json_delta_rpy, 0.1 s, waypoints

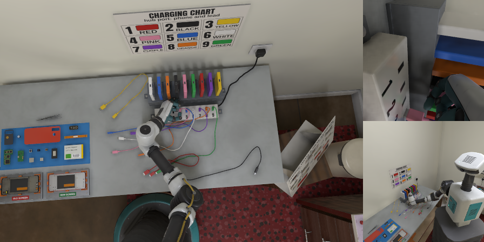R 279 -669 880, -60 -58 -54, 67 -74 6, 11, tips 18 30 107, 17 66 109, 6 45 63, -10 43 56, -22 41 51. Base. Camera 118 -468 2091, 11 -13 -99, -80 -59 -1

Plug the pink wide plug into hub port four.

{"arm": {"position": {"x": -0.3, "y": -1.8, "z": 7.4}, "rotation": {"roll": -2.1, "pitch": -0.7, "yaw": 0.0}, "thumb": {"thumb_x": 0.1, "thumb_y": 0.0, "thumb_z": 0.0}, "index": {"index_x": 0.0, "index_y": -0.5, "index_z": -0.5}, "middle": {"middle_x": 0.0, "middle_y": -0.7, "middle_z": 8.6}, "ring": {"ring_x": 0.0, "ring_y": -1.1, "ring_z": 4.1}, "little": {"little_x": 0.3, "little_y": -2.0, "little_z": 5.9}}, "base": {"forward": 0.2, "left": 0.3, "turn_left": 0.1}}
